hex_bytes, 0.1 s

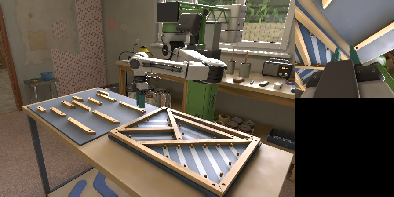R -35 383 953, 0 100 0, -35 0 94, 31. Base. Camera 468, 0 35 94, 100 0 0

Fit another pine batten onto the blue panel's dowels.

81688C804800801A59AB7800800800
